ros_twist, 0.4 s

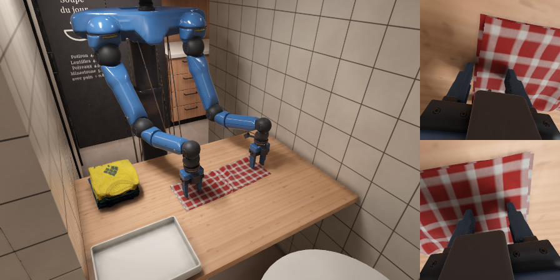R 564 -31 23, -1 0 -100, 7 -100 0, 56. L 533 350 21, 0 -5 -100, 8 -100 5, 56. Base. Camera 1379 -391 829, -75 41 -52, 47 88 1

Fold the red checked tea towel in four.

right_twist: {linear: {x: 0.001, y: 0.000, z: -0.022}, angular: {x: 0.00, y: 0.00, z: 0.00}}
right_gripper: {position: 0.056}
left_twist: {linear: {x: 0.001, y: 0.000, z: -0.022}, angular: {x: 0.02, y: 0.01, z: 0.00}}
left_gripper: {position: 0.056}
cmd_vel: {linear: {x: 0.000, y: 0.000}, angular: {z: 0.000}}
